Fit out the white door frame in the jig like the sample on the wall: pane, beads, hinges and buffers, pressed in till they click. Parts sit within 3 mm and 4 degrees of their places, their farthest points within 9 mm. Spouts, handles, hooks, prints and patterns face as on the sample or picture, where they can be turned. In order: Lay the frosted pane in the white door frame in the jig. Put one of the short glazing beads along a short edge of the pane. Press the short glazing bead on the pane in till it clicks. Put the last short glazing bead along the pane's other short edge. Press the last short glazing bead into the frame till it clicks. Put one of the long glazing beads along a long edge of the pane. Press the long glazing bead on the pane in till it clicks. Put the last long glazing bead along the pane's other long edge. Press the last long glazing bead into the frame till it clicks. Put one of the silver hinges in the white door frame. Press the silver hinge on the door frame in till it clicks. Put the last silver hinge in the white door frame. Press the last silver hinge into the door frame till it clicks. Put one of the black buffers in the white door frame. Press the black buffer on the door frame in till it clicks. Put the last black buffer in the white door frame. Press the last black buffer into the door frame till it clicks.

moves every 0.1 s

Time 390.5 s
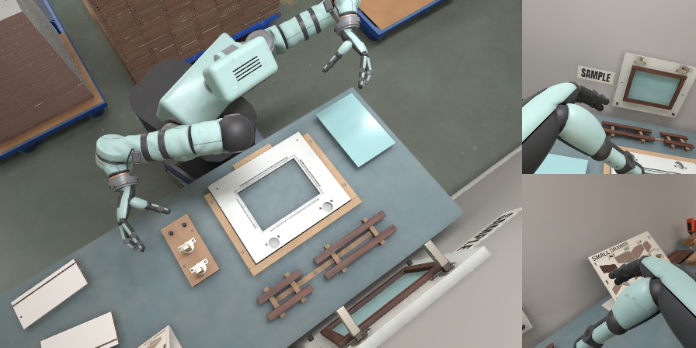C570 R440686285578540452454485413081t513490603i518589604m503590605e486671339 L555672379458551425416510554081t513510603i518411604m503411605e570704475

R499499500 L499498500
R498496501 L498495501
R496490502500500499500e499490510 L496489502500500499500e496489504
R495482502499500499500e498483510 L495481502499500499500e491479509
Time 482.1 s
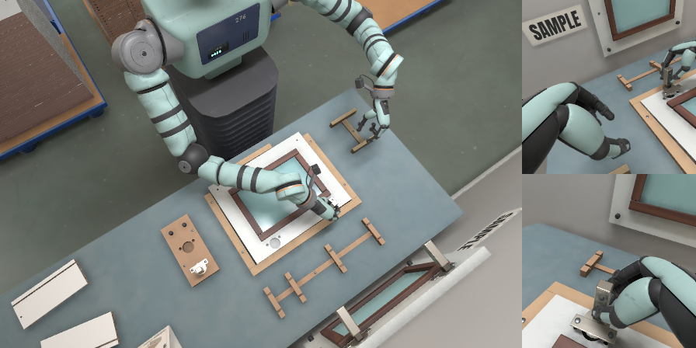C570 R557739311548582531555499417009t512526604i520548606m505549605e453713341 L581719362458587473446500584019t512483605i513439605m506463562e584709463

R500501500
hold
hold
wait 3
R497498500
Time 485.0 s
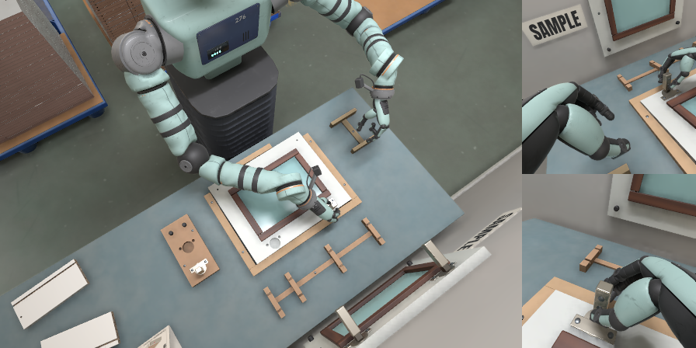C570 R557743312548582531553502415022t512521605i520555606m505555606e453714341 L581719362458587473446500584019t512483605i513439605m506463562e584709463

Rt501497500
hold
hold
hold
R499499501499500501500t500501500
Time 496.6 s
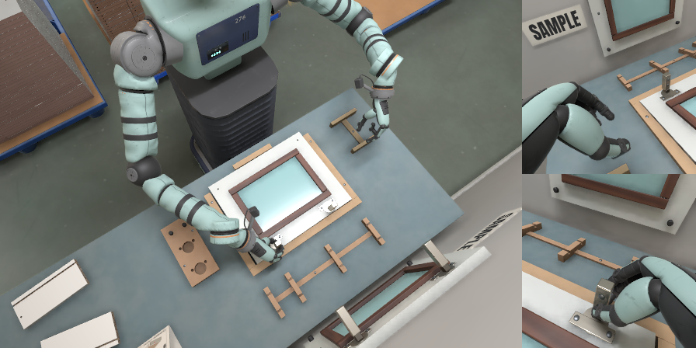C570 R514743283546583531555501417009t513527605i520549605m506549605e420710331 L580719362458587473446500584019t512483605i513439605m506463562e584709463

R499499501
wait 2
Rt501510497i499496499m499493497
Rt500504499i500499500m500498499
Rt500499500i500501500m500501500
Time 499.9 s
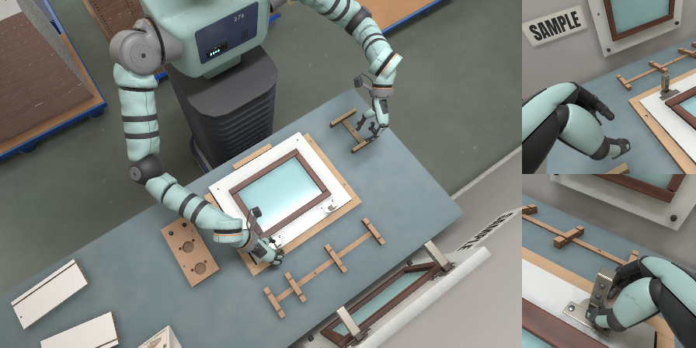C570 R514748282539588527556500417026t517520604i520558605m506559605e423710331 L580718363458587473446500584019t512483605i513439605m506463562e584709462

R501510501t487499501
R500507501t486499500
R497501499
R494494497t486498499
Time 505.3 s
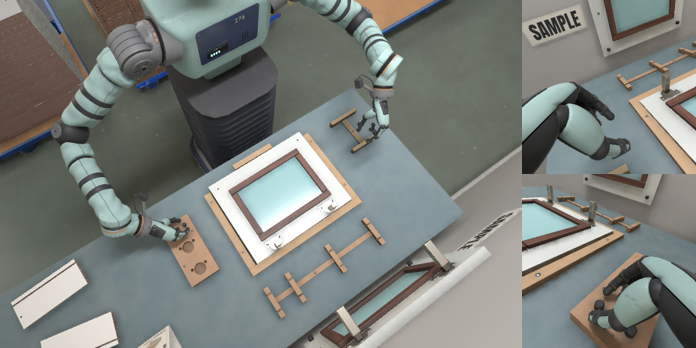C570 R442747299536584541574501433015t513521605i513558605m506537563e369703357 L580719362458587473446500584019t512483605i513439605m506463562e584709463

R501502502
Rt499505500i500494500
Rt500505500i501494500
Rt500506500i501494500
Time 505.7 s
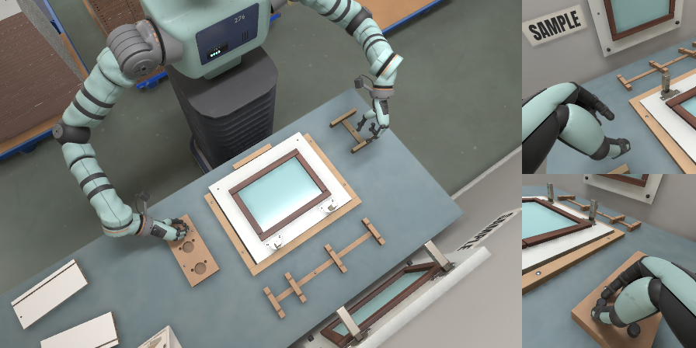C570 R442748300536584541574501433005t513526605i513551606m506537563e369704357 L580719362458587473446500584019t512483605i513439605m506463562e584709463

Rt500506500i501494500
Rt500504498i500496498m500500499
Rt500508497i501492497m500500498
Rt501510496i502490496m500500497
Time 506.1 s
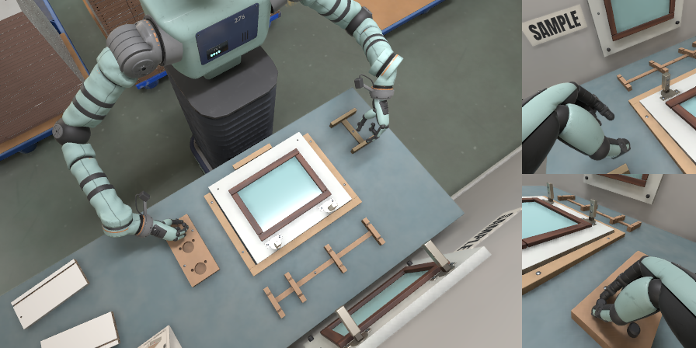C570 R442748300536584541574501433003t513528605i513549606m506537562e369704357 L580719362458587473446500584019t512483605i513439605m506463562e584709463

Rt500507498i501494498
Rt500505498i501495498m500500497
hold
Rm500500497
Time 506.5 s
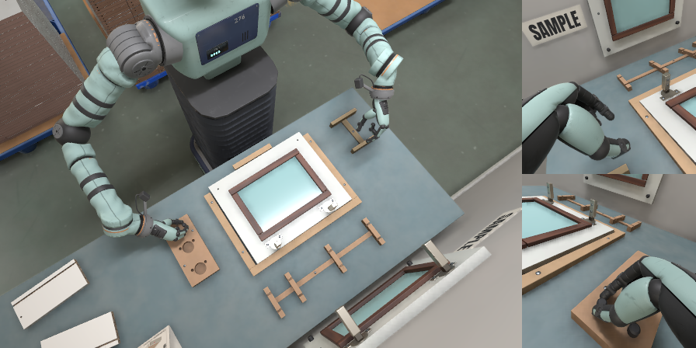C570 R442748300536584541574501433003t513528604i514549605m506537559e369704357 L580719362458587473446500584019t512483605i513439605m506463562e584709463

R500497501t500505499
R500494501
R500490502
R503488503
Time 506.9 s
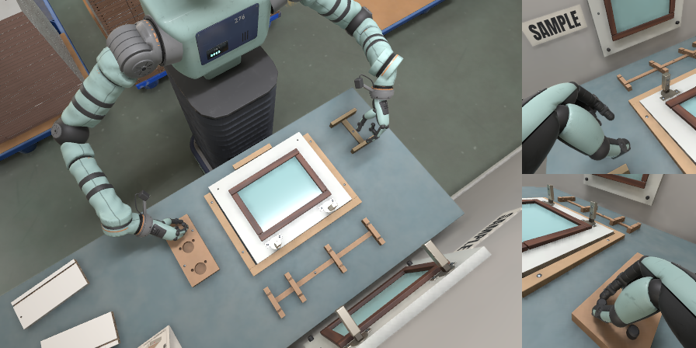C570 R443746300536584541574501433003t513528605i514549605m506537557e369703357 L580719362458587473446500584019t512483605i513439605m506463562e584709463

R510487508500499500500
R517488515
R526492523500499499500t501506498e502504502
R534495529500499499500t501508498i500494498m500500499e505509502
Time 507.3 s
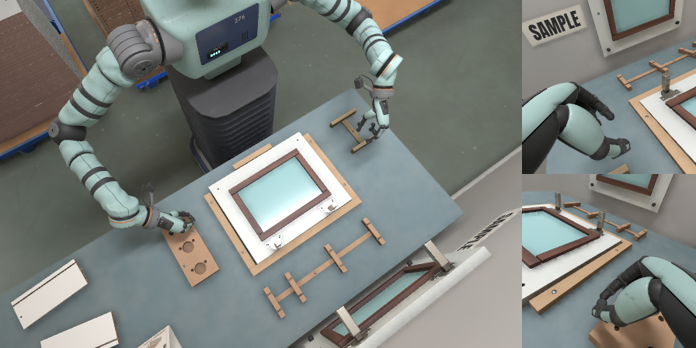C570 R448742304536584541575501434003t513528605i514549605m506537557e368702357 L580719362458587473446500584019t512483605i513439605m506463562e584709463

R540497533t501509498i501493498m500500498e508510499
R542498534500499500500t501509497i501492497e511512497
R543497535500498500500t501510497i501490497m500500498e516515496
R543498535500498499500t502511496i502489496m500501498e519519496
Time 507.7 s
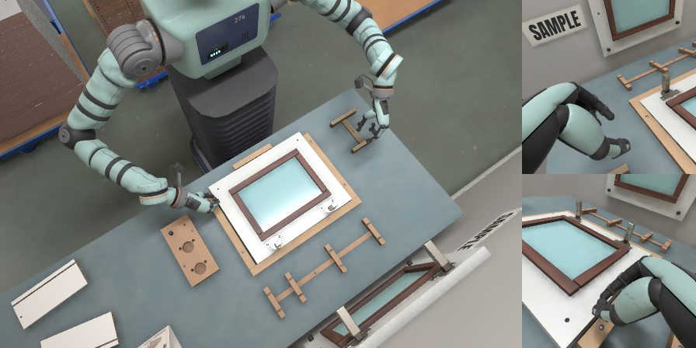C570 R469742321535584542576501435002t513529604i513549605m506537555e373707356 L580719362458587473446500584019t512483605i513439605m506463562e584709463

R542498535t501511497e523522497
R542498535500499500500e527524498
R542498535500498500500m500500499e532524500
R542499535e535525502
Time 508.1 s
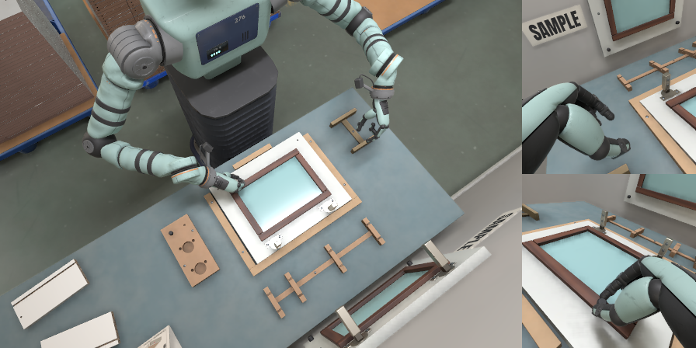C570 R488742336534584542577500437003t513529605i514549605m506538553e385717355 L580719362458587473446500584019t512483605i513439605m506463562e584709463

R542498535500499499500e538525503
R542498535500499499500e541524505
R542498535500498500500e543521508
R541498535e545518510
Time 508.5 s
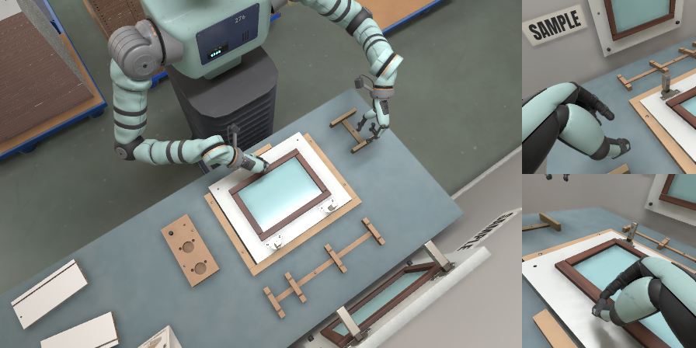C570 R507742352533584543579500438003t513529605i514549605m506538553e404728358 L581719362458587473446500584019t512483605i513439605m506463562e584709463

R541498535
R540499534500499499500
R537501531
R531502527500499500500
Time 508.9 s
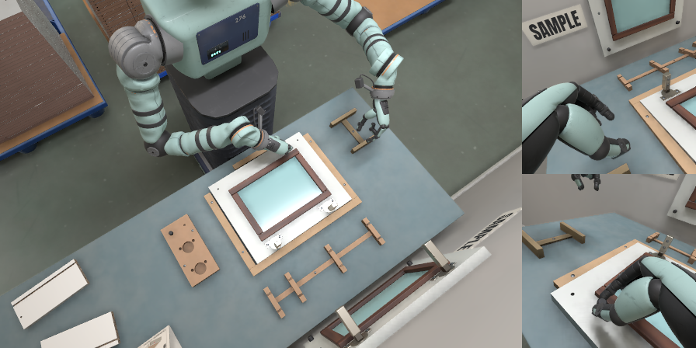C570 R525742367533584544580500439003t513529605i514549605m506538553e423734364 L581719362458587473446500584019t512483605i513439605m506463562e584709463

R523503520499499500500
R515505514e514500501
R508504508t502509497i501491497e506497493
R503503503t501506498i500495498e502497492
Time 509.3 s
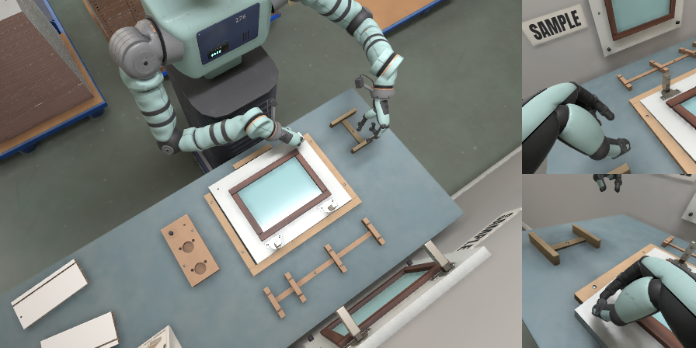C570 R533744373532584543580500440003t513529605i514549605m506538553e430734365 L581719362458587473446500584019t512483605i513439605m506463562e584709463

R500501501t501505499i500496499m500500501e500498495
Rm500499502
Rm500499503
hold
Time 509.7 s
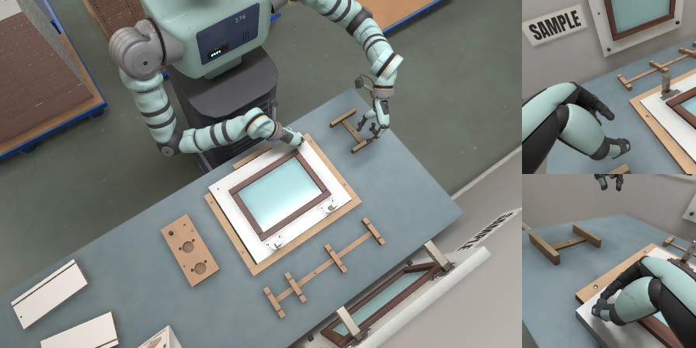C570 R534745374533584543580500440003t514529605i513550606m506537555e430733364 L581719362458587473446500584019t512483605i513439605m506463562e584709463

R499499500
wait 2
R499500500
R499501500
R499502499
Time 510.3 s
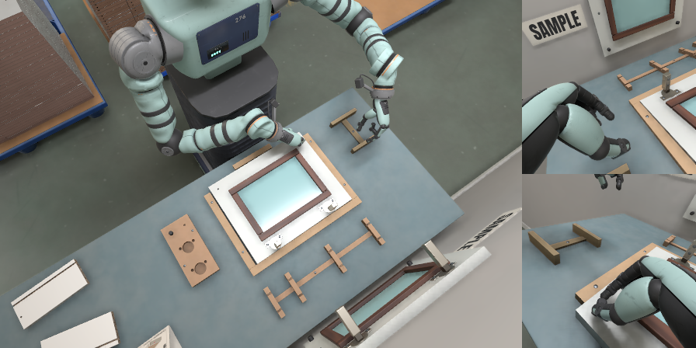C570 R534746373533584543580500440003t514529605i513550606m506537556e430733364 L581719362458587473446500584019t512483605i513439605m506463562e584709463

R499502499
R499502500
R499498500
hold
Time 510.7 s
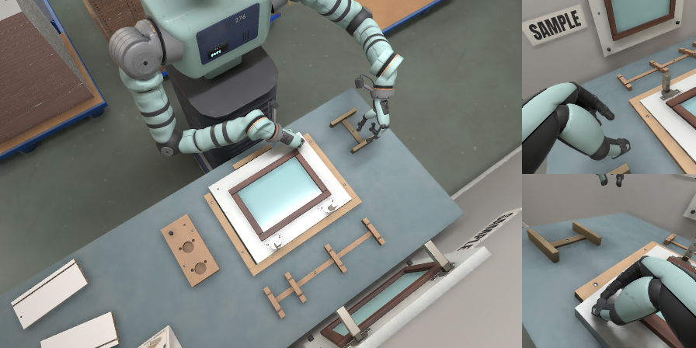C570 R534747373533584543580500440003t514529605i513550606m506537556e430733364 L581719362458587473446500584019t512483605i513439605m506463562e584709463

hold
hold
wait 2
R498497501
R498496501t500504498i501494498
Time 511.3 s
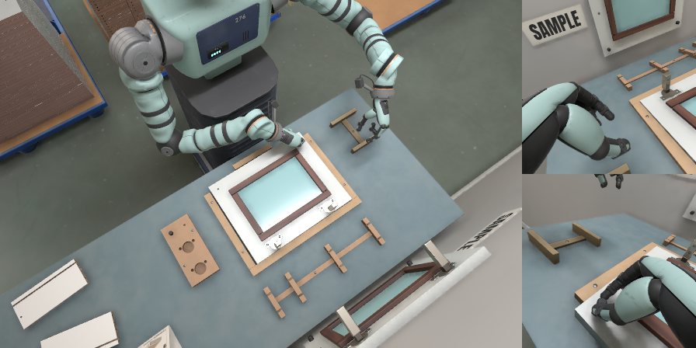C570 R534746373533584543580500440003t514529605i513550606m506537556e430733364 L581719362458587473446500584019t512483605i513439605m506463562e584709463

R499495500
R499495500
R499496500
hold
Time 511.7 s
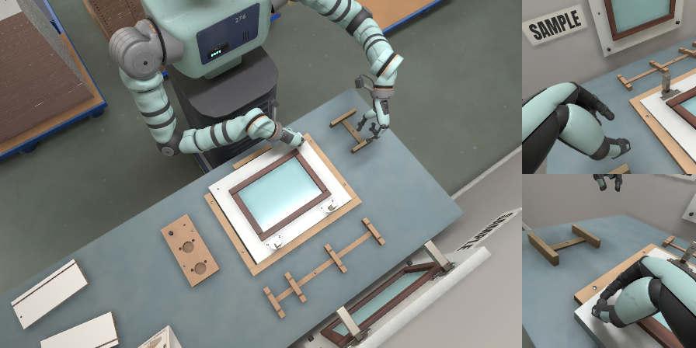C570 R534745373533584543580500440003t513528604i513549605m506537556e431733364 L581719362458587473446500584019t512483605i513439605m506463562e584709463

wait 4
R498499500
hold
R498498500
hold
hold
R499499501
R499500501
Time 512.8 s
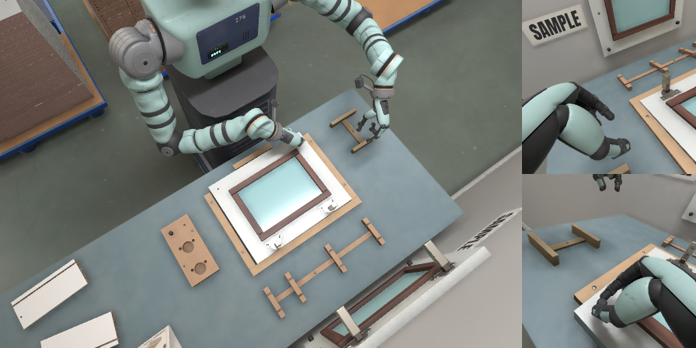C570 R534745373533584543580500440003t513528604i513549605m506537556e430733364 L581719362458587473446500584019t512483605i513439605m506463562e584709463

R499501501
R499502500
R500503500
R500504501
